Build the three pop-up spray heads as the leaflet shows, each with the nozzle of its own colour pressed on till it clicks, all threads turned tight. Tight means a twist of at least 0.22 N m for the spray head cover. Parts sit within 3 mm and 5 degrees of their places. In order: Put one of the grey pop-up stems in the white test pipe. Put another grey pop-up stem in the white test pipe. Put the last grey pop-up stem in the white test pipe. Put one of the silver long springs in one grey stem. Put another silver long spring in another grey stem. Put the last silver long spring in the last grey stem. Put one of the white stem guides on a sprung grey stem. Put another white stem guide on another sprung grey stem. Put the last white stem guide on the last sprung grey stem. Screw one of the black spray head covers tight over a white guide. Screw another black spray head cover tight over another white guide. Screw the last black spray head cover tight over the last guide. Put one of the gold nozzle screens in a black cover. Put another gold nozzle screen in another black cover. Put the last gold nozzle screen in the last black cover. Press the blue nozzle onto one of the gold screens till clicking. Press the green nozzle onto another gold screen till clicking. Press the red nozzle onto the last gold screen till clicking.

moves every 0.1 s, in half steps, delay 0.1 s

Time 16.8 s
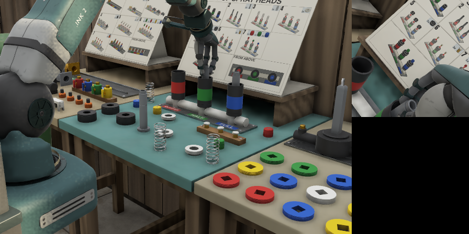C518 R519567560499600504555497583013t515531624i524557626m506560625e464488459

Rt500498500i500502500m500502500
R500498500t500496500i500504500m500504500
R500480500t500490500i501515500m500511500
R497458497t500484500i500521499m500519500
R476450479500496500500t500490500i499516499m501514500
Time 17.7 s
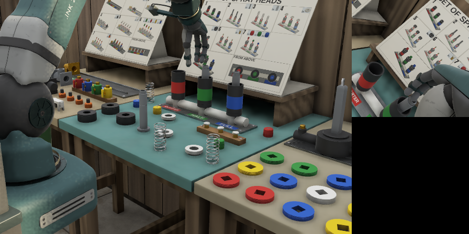C518 R508558551499600504552497586046t515516624i524577625m507578625e457480451

R413520436496488499500
R413524436496488499500
R413526436496488501500
R417528439496488501500
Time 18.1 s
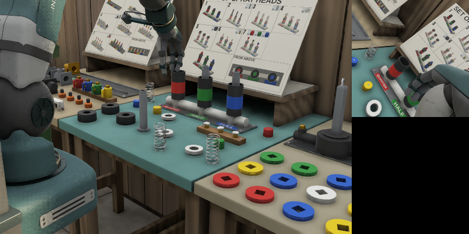C518 R491562538500600502544498590046t515516624i524577625m506577625e448472439

R424530445498488499500
R441528458498490499500
R460522471498494501500
R479512486498496501500
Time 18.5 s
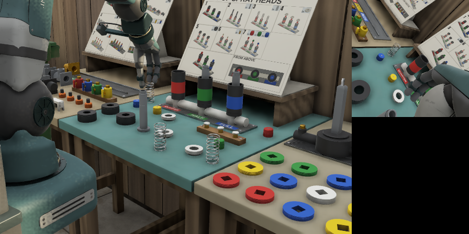C518 R477568528500600501537499593046t515516624i524577625m506577625e442469430

hold
hold
R499500502
hold
hold
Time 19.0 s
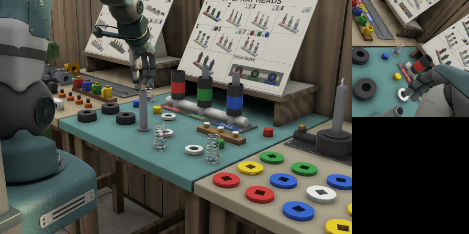C518 R475569527500600500536500593046t515516624i524577625m506577625e441468429

R500518500t500505500i500495500m500495500
R500534500
R499542502t500505500i500495500m500495500
R500536500t500505500i500495500m500495500
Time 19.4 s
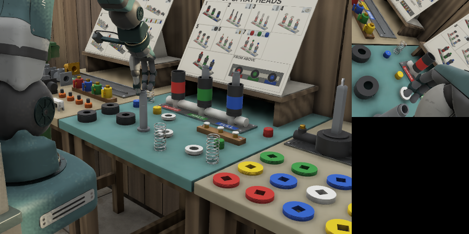C518 R475574527500600500536500593038t515520625i524573625m506573625e442469431

R499524498t500504500i500495500m500495500
R500508500t500504500i500495500m500495500
R500500500t500505500i500495500m500495500
Rt500505500i500495500m500495500
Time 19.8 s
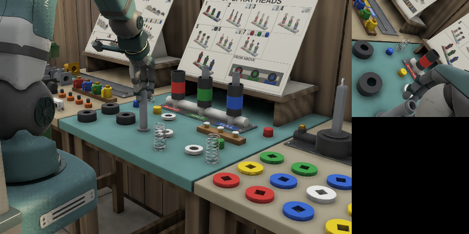C518 R475577527500600500536500593028t515525625i524567625m506567625e443470434

Rt500505500i500495500m500495500
Rt500505500i500495500m500495500
Rt500505500i500495500m500495500
Rt500501500i500495500m500497500
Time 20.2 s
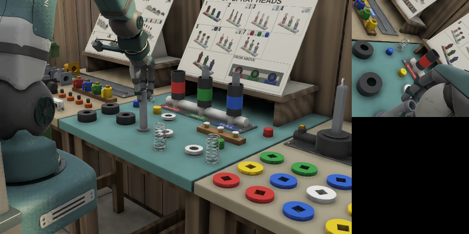C518 R475578527500600500536500593017t515530625i524562626m506562626e443470434

Rt500502500i500498500m500499500
R501498502t501508498i499498499m500497498
R504484507t501515496i499496498m500494497
R508466517t502518494i499493497m500492496
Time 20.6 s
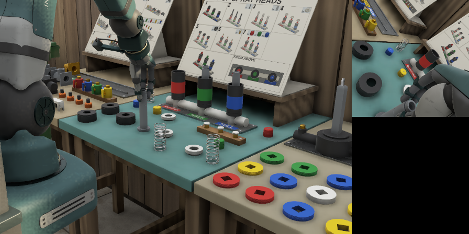C518 R475577527500600500536500593015t515531625i524560626m506561626e443470434

R516448535
R525438556t501516495i499492498m499491497
R531436570500502500500m499491496
R534438577
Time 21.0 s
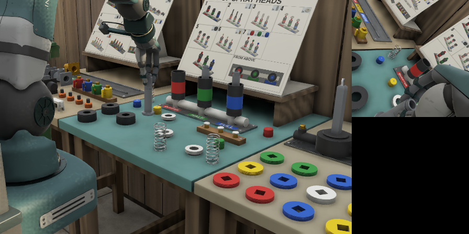C518 R479566536500600500536500593013t516533624i524560625m506561626e444470435

R533442579
R534444581
R536446582
R536448582
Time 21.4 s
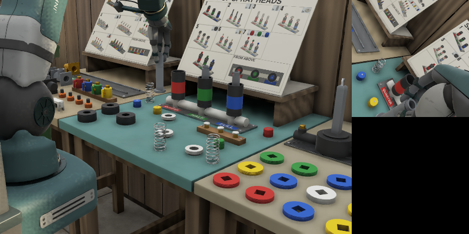C518 R486554552500600499537501593012t516532624i525559626m506560625e448474444

R536452584
R537456586
R537466586502502501500
R537476580
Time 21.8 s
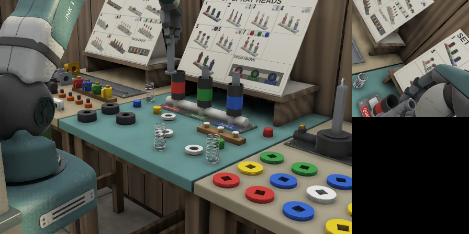C518 R494545569500600499537501593012t516532624i525559626m506560625e453483458

R528496559
R517510538502500499500
R506510516
hold
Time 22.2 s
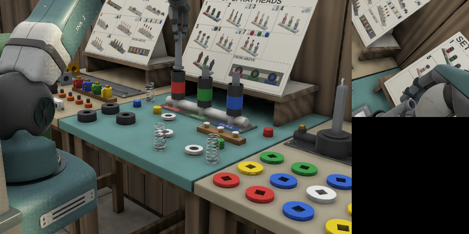C518 R499545580500600499538501593012t516532624i524559626m506560625e458495469

hold
hold
R500502500502500501500
R501504498502502501500
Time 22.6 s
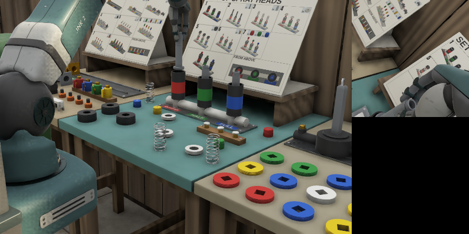C518 R499545580500600500538500593012t516532624i524559626m506560625e458495470

R501504498504502501500
R501504498504502501500
R501510498502502501500t500516495i498492497m500492497
R500518500
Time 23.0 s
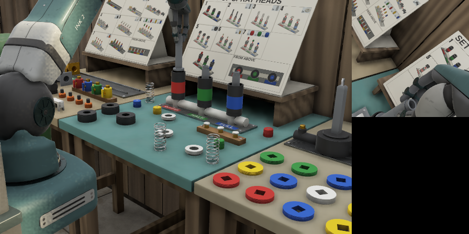C518 R499546580500600502539498592012t516532624i524559626m506560625e458494469

R500538500
R500556500
R500568500
R500572500
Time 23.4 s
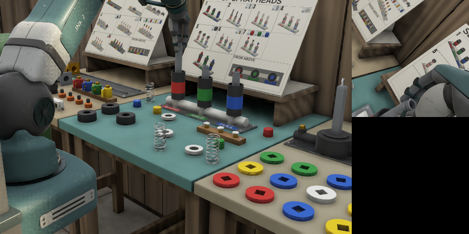C518 R499555580499600502539498592012t515532624i524559625m506561626e458494469

R500562500
R500544500
R501522498
hold
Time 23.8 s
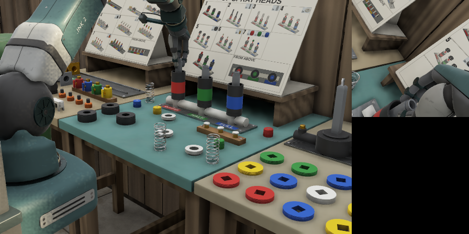C518 R499566580499600502539498592012t515532624i524559625m506561626e459496470

R500500500
hold
Rt501512497i498494498m500493498
R500500500t500504499i499498499m500498499
R500502500t500499500i500501500m500501500
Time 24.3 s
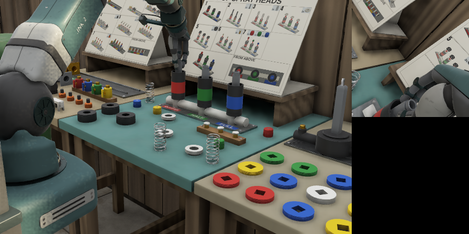C518 R499566580500600502539498592013t515532625i524559625m507561626e459496471

Rt500497500i500503500m500503500
R500498500t500496500i500505500m500505500
R501478498t500484499i501518499m500517499
R495460503t500483499i500521499m500519499
R472476520500494500500t500487500i500515500m500514500
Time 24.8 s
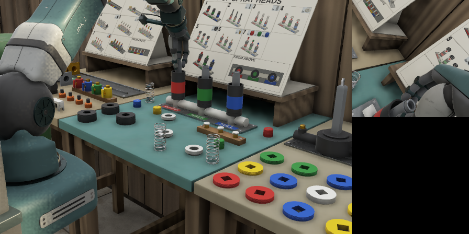C518 R499565580499600502539498592026t515526625i524566625m507567626e459496470

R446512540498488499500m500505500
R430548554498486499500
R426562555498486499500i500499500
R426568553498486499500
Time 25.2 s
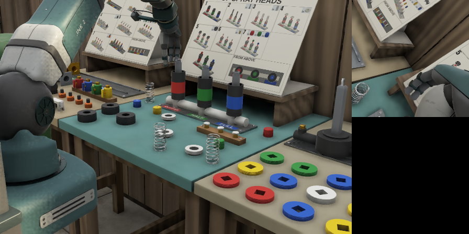C518 R490566587500600501533499594053t515513625i524581625m507581625e456500475

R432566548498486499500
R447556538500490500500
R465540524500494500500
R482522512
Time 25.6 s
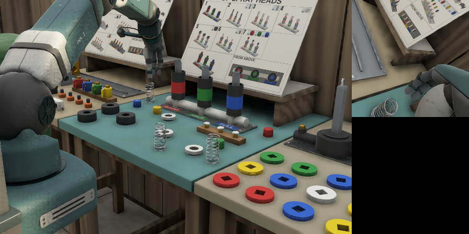C518 R477579597500600500525501597053t515513625i524580625m507581625e453511483

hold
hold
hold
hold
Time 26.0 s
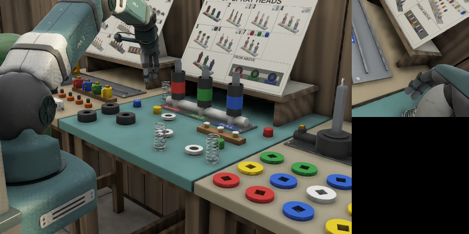C518 R475582598500600500523501597053t515513625i524580625m507581625e452513485

R507494504502492494500
R517486507502484486500
R528488511500474477500
R535494515499468471500
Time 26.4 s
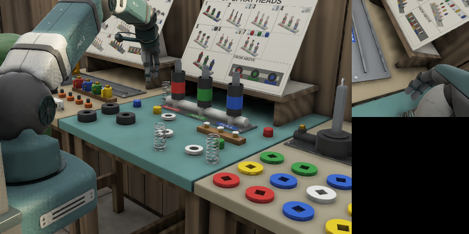C518 R477581599504600500518499598053t515513625i524580625m507581625e452514485

R541502517498464468500
R539506516498466468500
R530510512500474475500
R521512508500482484500
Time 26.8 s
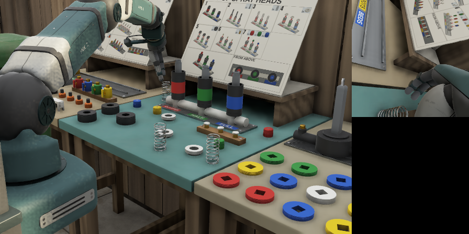C518 R485580602525597502494499600053t515513625i524580625m507581625e455520487

R512508503500490492500
hold
hold
R501500498500500500500
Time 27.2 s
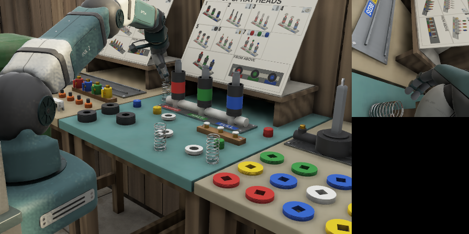C518 R488582603533594504486500599053t515513625i524580625m507581625e455523488

hold
R500502500t500505500i500495500m500495500
R500510500
R499518498t500505500i500495500m500495500
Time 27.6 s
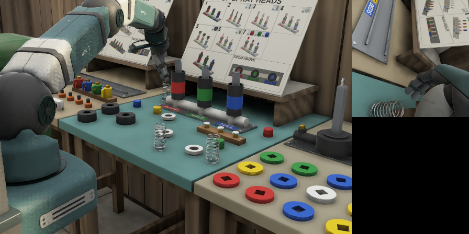C518 R488582603533594504486500599051t515513625i524579625m507580625e455522488

R499522498t500505500i500495500m500495500
R500518500t500504500i500495500m500495500
R500514500t500505500i500495500m500495500
Rt500505500i500495500m500495500
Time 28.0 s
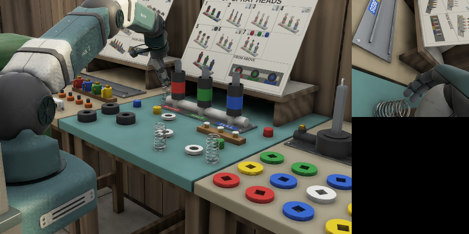C518 R488586603532594504486500599038t515520625i524573625m507573625e455523488

Rt500505500i500495500m500495500
Rt500505500i500495500m500495500
Rt500501500i500495500m500495500
Rt500504499i499499500m500499500
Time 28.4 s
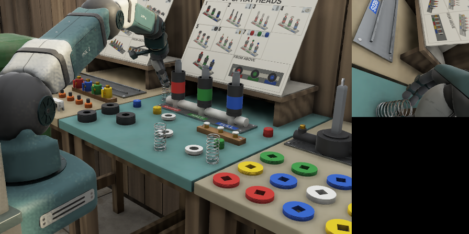C518 R488587603533594504486500599029t515524625i524567625m507568626e455523488

Rt501510497i499498499m500497498
R500496500t501516496i499496499m500496498
R500476500i499494498m500494497
R501452498i499493498m499493498
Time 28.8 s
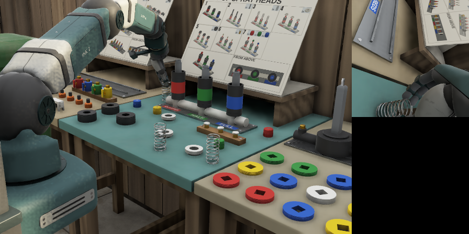C518 R488587603532594504486500599027t515526624i524567625m507567625e455523488

R503422495
R507402489500502500500t501509499i499495499m500495499
R509390482t501509498
R513390473500504500500
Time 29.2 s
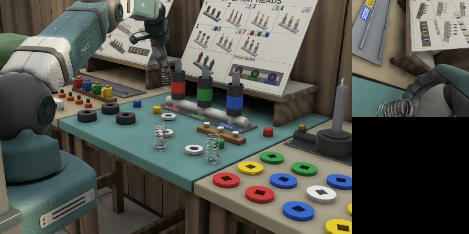C518 R489572602533594504486500599026t515526624i524567625m506567625e455518486

R519394459500504500500
R526406447500506500500
R532424432500508500500
R538446425500508500500
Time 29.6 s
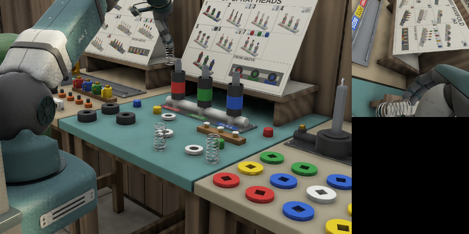C518 R492551594533594504489500599027t515525624i524567625m507567626e455506479

R532476434498508499500
R523498452498506499500
R512508476
R506504491
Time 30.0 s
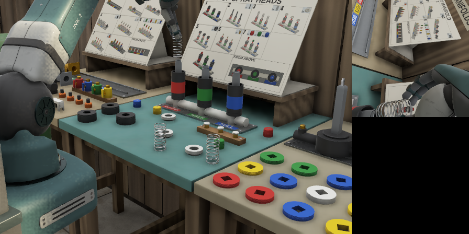C518 R498545581533594502494500600027t515525624i524567625m507567626e455492468

R502500499
hold
hold
R500502500502502501500
R500504500501504502500
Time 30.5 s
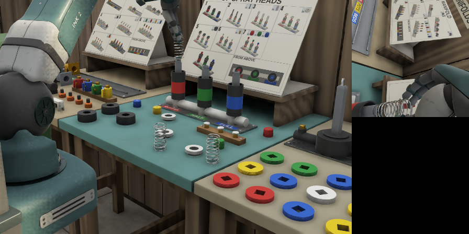C518 R498545580533594502494500600027t515525624i524567625m507567626e455492467

R500506500t500509498i500495499m499495498
R500510500502502501500
R500520500
R501530498
